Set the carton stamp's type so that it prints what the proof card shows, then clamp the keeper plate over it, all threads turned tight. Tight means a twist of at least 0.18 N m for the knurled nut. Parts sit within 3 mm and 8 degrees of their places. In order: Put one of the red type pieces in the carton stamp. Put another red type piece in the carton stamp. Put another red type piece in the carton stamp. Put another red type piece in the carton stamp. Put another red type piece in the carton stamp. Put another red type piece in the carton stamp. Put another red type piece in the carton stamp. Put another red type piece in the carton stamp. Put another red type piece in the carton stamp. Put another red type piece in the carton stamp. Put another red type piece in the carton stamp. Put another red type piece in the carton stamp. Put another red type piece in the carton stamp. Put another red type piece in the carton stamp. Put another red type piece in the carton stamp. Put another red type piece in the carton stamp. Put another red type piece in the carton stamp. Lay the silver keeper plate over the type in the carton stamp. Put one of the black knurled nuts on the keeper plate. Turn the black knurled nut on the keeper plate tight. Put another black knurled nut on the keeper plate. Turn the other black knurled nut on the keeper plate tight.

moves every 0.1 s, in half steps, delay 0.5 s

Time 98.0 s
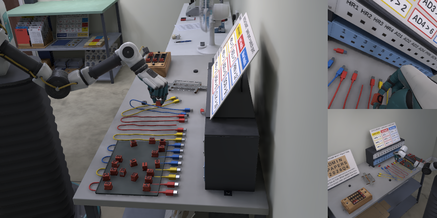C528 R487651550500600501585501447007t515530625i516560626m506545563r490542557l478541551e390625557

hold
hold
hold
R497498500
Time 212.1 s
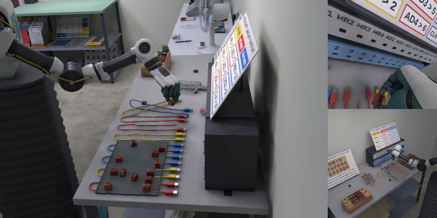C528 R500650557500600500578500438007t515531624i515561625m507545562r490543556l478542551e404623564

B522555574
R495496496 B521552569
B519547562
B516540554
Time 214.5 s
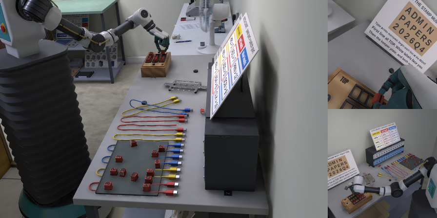C528 R490655708497600500599503485007t515531624i515561625m507545562r490543556l478542551e403622664

hold
hold
R499498502500502500500
R499500502
R499502502
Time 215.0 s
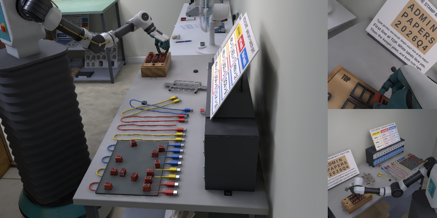C528 R489658708497600500599503485007t515531624i515561625m507545562r490543556l478542551e402623664

R499504502
R497506500
R497506500i501494499
R497506500499500502500
hold
Rt502509498i501492498
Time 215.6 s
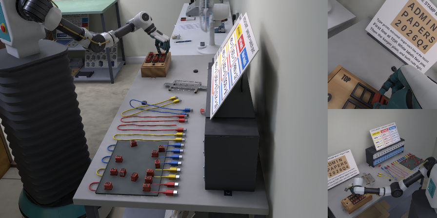C528 R490659708497600500599503485007t515531624i515561625m507545562r490543556l478542551e403622664

hold
hold
Rt500504499i500496499
Rt499500500i501500500
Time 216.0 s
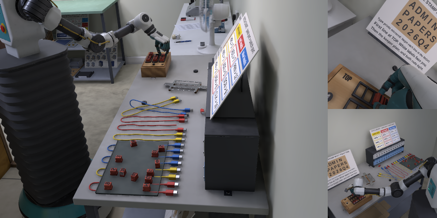C528 R490660708497600500599503485007t515531624i516562625m507545562r490543556l478542551e403622664

Rt500498500i500502500
Rt500496500i500504500
hold
hold
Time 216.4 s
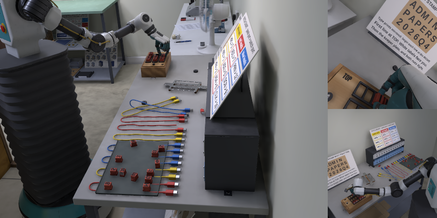C528 R490660708497600500599503485007t516531624i515561625m507545562r490543556l478542551e403622664

Ri500502500m500499505r500499502l500500502
Rm500499506r500498506l501498505
R497482500m499500507r500499505l500499503
R497454497m499500502r500499503l501498505
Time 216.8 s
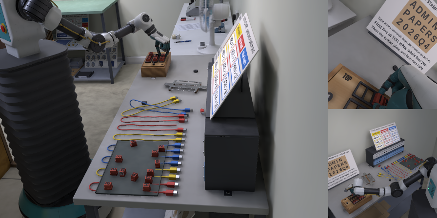C528 R490660708497600500599503485011t515528624i516564625m507545562r490543556l478542551e403622664

R497440487501508498500m500500502r500498503
R499452467501520498500m500500502r500498503
R502474439500540500500r500500502l500500502
R505488407498560499500m500500502r500500502
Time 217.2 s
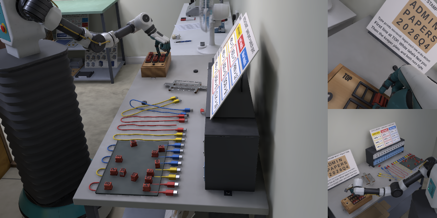C528 R490660708497600500599503485014t515527624i515567625m507544567r490541560l478541554e403622664

R507494386498574499500m500500502
R506496377498580499500m500500502r500500502
R506496377497580497500m500500502
R506496385496576499500m500500502
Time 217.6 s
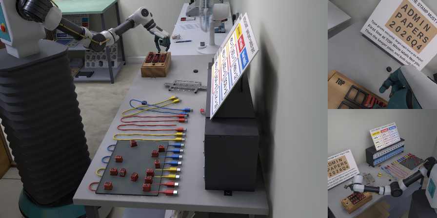C528 R490651704497600501597503475014t515527624i516567626m506544570r490539564l479539558e404622663

R504496402497564500500
R503496432497546500500
R499496460497526500500
hold
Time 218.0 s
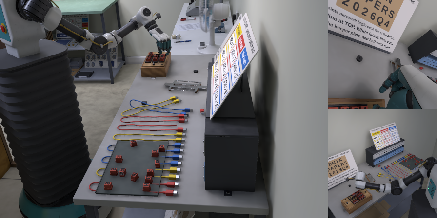C528 R492651681499600502572502431014t515527624i516567626m506544573r490539566l479539559e409624655

R497496497500502500500
hold
hold
hold
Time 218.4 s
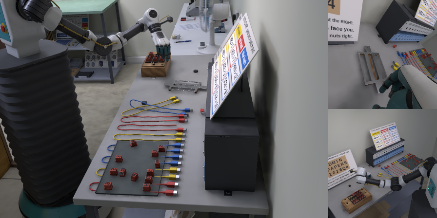C528 R493651664500600501542501409014t515527624i516567626m506544574r490540566l479539559e414623650

B499497496
B498492488
B496486479
B494480470
B492474462
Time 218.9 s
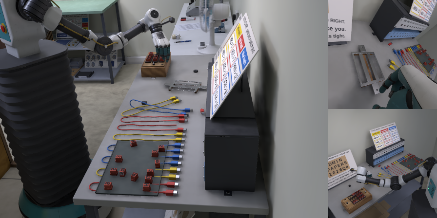C528 R493651663500600500538500407014t515527624i516567626m506544574r490540566l479539559e414623649

B491469456
B490465449
B488462443
R497496500 B487459439
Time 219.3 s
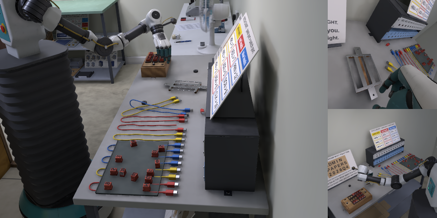C528 R495651651500600500534500406014t515527624i516567626m506544574r490540566l479539559e417623638

B486457436
B485455433
B485455432
B485455432
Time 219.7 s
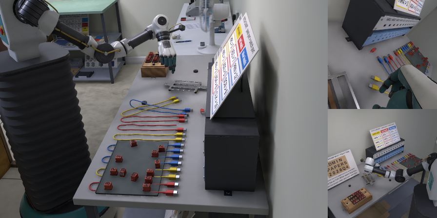C528 R500651619500600500522500402014t515527624i516567626m506544574r490540566l479539559e421623619

B485455433
B486457436
B487460440
B488462444
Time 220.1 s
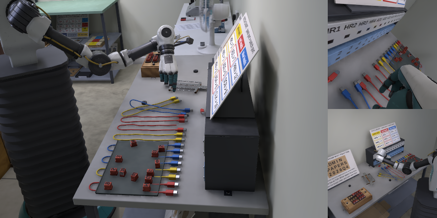C528 R499651561500600500500500400014t515527624i516567626m506544574r490540566l479539559e421623574

B490466449
B491471456
B492475463
B494480471
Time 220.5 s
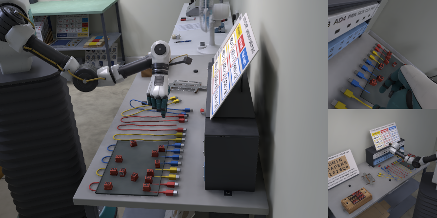C528 R489651516500600501483501402014t515527624i516567626m506544574r490540566l479539559e415623547

B497486480
B498493489
hold
hold
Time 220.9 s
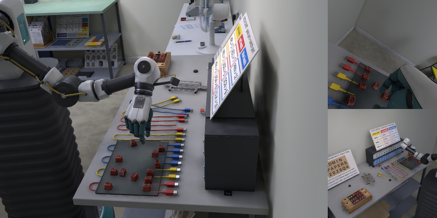C528 R471651475500600501466500406014t515527624i516567626m506544574r490540566l479539559e403623516

hold
hold
hold
R497518500
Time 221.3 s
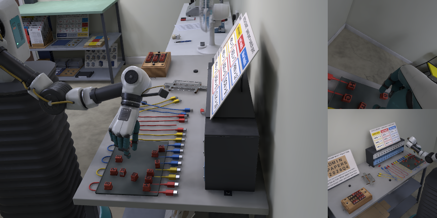C528 R464651463500600501461501408014t515527624i516567626m506544574r490540566l479539559e400623510

R499540504
R498570506
R498586506
R496582505
